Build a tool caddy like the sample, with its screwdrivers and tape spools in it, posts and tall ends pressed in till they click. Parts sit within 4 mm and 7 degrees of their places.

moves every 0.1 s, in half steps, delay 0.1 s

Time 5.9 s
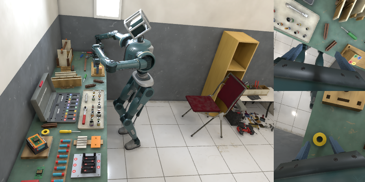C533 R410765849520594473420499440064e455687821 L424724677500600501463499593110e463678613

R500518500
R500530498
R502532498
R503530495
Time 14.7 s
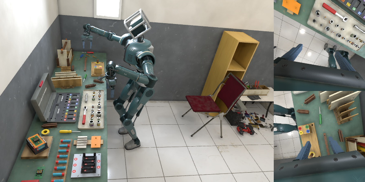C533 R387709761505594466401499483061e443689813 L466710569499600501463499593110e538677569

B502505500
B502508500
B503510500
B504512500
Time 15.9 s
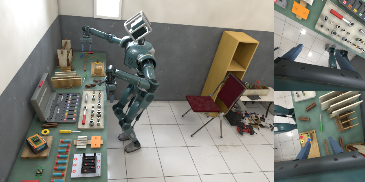C533 R388709742505594466401499483061e445689793 L467710550499600501463499593110e540677549

B509529500
B509531500
B510532500
B511534499
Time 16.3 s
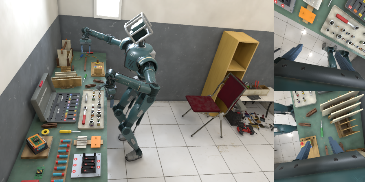C533 R389709729505594466401499483061e446689779 L468710537499600501463499593110e541677536

B511535499
B511536500
B511537500
B511538500
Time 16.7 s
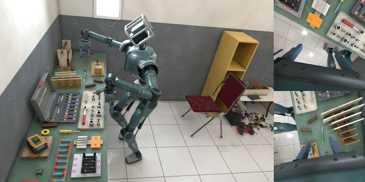C533 R391709714505594466401499483061e447689764 L469710522499600501463499593110e542677520

B512539500
B512540500
B513541500
B513541500
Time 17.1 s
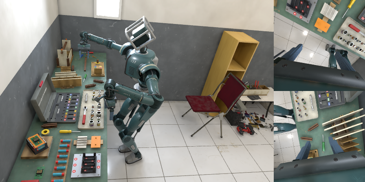C533 R392709697505594466401499483061e449689746 L470710505499600501463499593110e543677502

B513542500
B512542500
B512542500
B513542500
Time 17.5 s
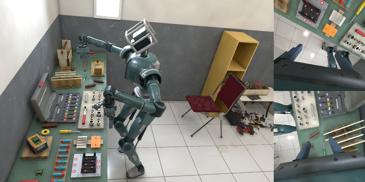C533 R393709678505594466401499483061e450689728 L472710486499600501463499593110e545677484

B513542500
B513542500
B513542499
L500500500 B513541499
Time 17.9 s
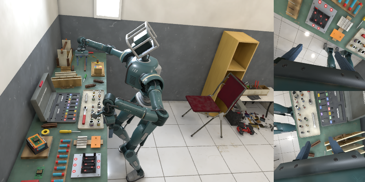C533 R395709660505594466401499483061e451689710 L473710468499600501463499593110e546677466

B512541500
B512540500
B512540500
B512538500
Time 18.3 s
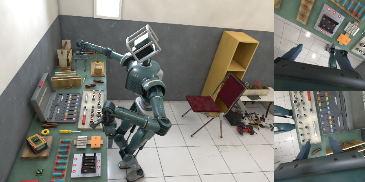C533 R396709642505594466401499484061e453689692 L475710450499600501463499593110e547677448

B512538500
B511536500
B511535500
B510534500
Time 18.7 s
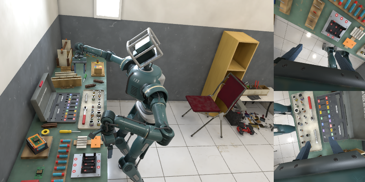C533 R398709626505594466401499483061e454689676 L476710434499600501463499593110e548677432

B510533500
B509532500
B509530500
B509528500
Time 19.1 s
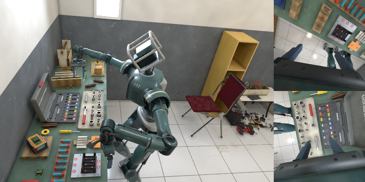C533 R399709612505594466401499483061e455689662 L477710420499600501463499593110e550677418

B508526500
B508525500
B507523500
B506521500
